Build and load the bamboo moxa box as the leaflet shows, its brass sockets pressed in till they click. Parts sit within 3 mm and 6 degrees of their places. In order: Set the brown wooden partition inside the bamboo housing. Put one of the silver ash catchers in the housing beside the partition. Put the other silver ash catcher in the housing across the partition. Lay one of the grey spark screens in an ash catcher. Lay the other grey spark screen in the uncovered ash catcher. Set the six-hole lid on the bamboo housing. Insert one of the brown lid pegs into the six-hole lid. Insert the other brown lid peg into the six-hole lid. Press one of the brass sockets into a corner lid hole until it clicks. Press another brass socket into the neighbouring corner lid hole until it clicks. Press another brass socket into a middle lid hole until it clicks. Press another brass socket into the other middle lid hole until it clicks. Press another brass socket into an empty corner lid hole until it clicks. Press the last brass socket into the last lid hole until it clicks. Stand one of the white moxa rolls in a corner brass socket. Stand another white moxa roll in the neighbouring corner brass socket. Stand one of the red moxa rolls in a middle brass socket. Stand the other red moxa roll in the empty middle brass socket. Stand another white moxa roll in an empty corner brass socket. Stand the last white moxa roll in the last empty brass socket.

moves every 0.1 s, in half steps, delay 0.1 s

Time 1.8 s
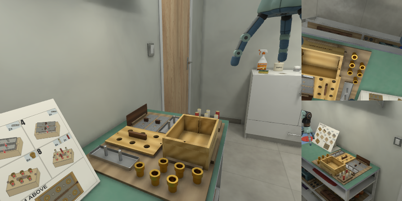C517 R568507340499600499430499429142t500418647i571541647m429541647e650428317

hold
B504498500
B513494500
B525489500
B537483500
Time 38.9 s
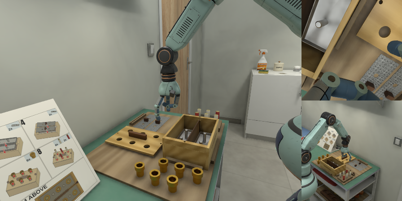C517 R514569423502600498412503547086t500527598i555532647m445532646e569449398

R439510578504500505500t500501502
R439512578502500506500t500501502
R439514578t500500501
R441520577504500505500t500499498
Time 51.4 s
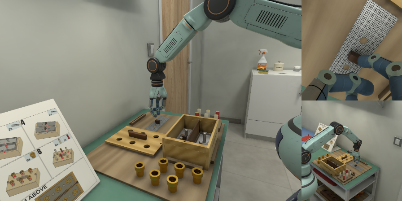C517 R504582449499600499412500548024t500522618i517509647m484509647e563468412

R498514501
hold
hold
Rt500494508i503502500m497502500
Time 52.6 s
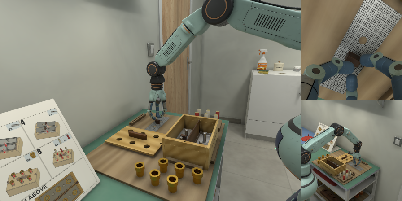C517 R504584449499600499412499548017t500494640i520511647m481511647e562469412

Rt500489503
Rt500480508
Rt500479507
R500502500t500480505
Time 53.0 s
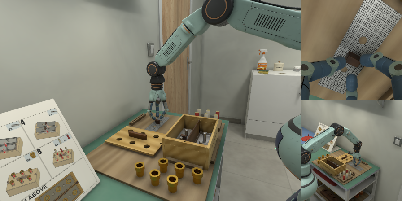C517 R504584449499600499412499548031t500474649i520511647m481511647e562469412

R500510500t500485501
R500518500t500486500
R500520500t500486499
R500518500t500486499
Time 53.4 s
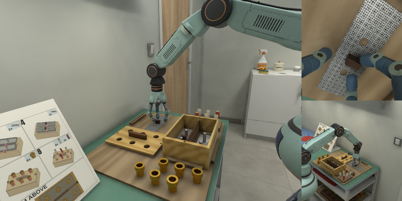C517 R504587449499600499412499548044t500455649i520511647m481511647e562471412

R500512500t500486498
Rt500488498
hold
hold
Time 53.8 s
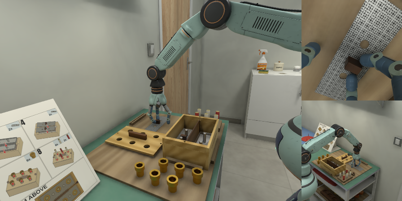C517 R504589449499600499412499548054t500439647i520511647m481511647e561472413

Ri494497501m506497501
hold
Ri494497501m507496500
Ri494497499m506496499
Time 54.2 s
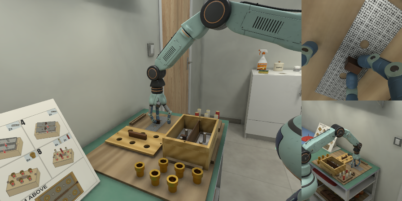C517 R504589449499600499412499548047t500438647i515508648m486509648e561472413

hold
Ri493496497m507496497
Ri490496496m509496496
Ri487496495m512496494
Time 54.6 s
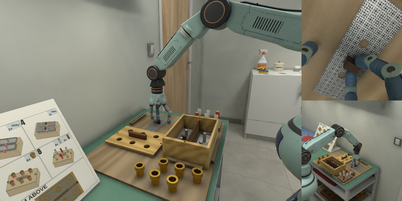C517 R504589449499600499412499548044t500438647i513505648m487505648e561472413

Ri486497494m513497494
Ri485499493m515499493
Ri485500493m516501493
hold
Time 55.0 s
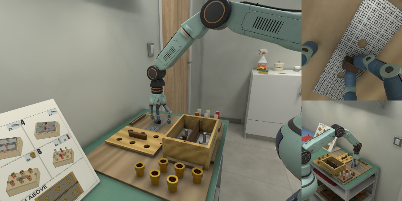C517 R504589449499600499412499548043t500438647i512505647m487505647e561472413

R500498500
R500488500
R502474499
R504454495
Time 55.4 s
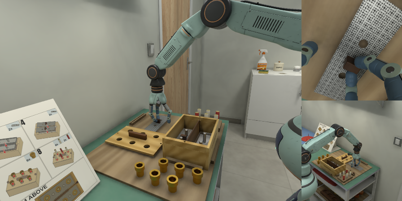C517 R504586449499600499412499548043t500438647i512506648m488506648e562470412

R509436488
R521424471
R534426453500498497500
R543438438
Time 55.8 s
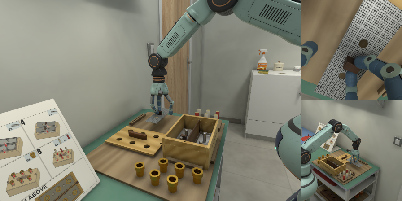C517 R508571443499600500412499547043t500438647i512506648m488507648e568456406

R552454429
R557470423
R559482419
R559490419
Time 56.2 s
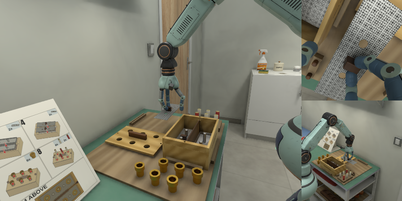C517 R520564426499600500412499547043t500438647i512506648m488507648e576441397

R560494418
R560498418
R560500421
R559500419
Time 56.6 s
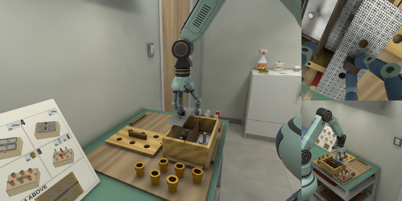C517 R533563408499600500412499547043t500438647i512506648m488507648e583432388

R559500419
R555502427
R545506440
R529510459
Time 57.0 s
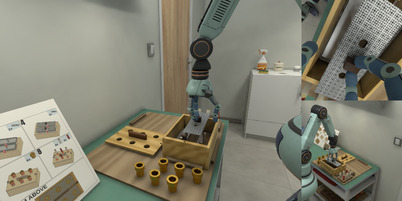C517 R544564392499600500412499547043t500438647i512506648m488507648e588427381

R516514478
R505510491
hold
hold
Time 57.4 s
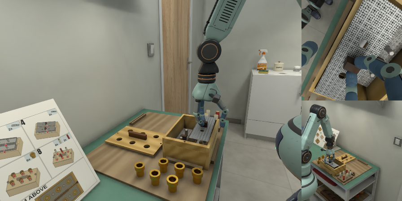C517 R546566389500600500412500547043t500438647i512506648m488507648e587427380

R498502501498502501500
R497508502
R498514501500502500500
R499520498
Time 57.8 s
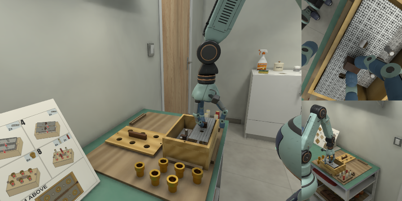C517 R546567389499600499412500548043t500438647i512506648m488507648e586428380

R499522498
R500524500
R500528500
R500532500
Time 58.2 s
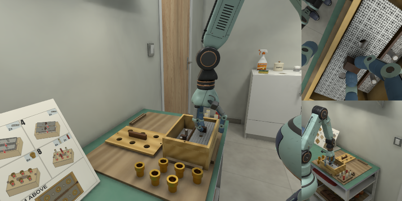C517 R546573389500600500413500548043t500438647i512506648m488507648e581431382

R500530500
R500526500
R500530500
R500534500
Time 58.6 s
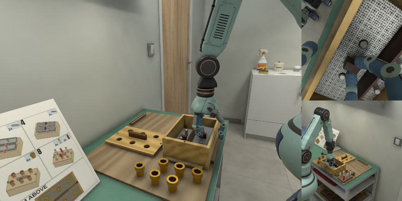C517 R546580389499600500413500548043t500438647i512506648m488507648e576436384

R501528502
R500520500
hold
hold
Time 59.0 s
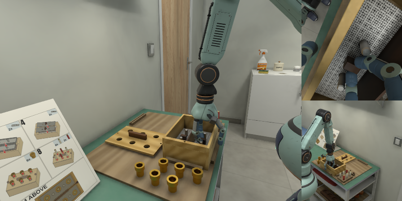C517 R546584389500600500413500548043t500438647i512506647m488507648e572439385

R500500500
hold
Ri504502500m496502500
Ri506504500m494504500
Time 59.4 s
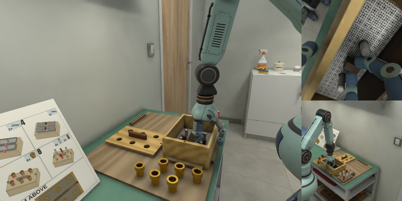C517 R546584389499600500413500548044t500438647i513506647m487507648e572439385

Ri506503499m494503499
Ri505503500m496503500
Ri501501500m499501500
Ri499500500m501500500
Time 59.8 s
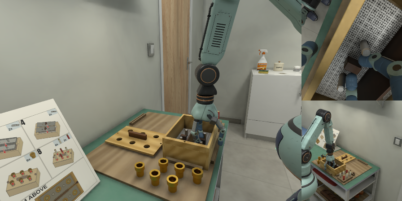C517 R546584389499600500413500548051t500438647i517510647m483510647e572439385

hold
hold
Ri499500500
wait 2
R500492500
R500484500
R500468500
R500456500
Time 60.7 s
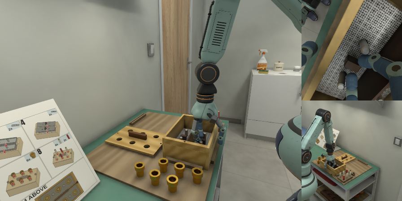C517 R546582389499600500413500548051t500438647i517510647m483510647e575436384

R500450500
R500452500
R500464500
R500478500
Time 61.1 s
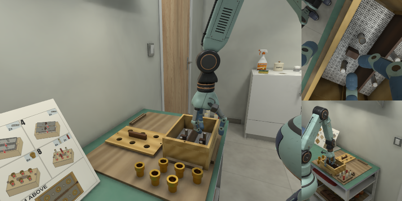C517 R546571389499600500412499548051t500438647i517510647m483510647e583430381

R500490500
hold
hold
R496490501500504500500t500510500i507504500m493504500
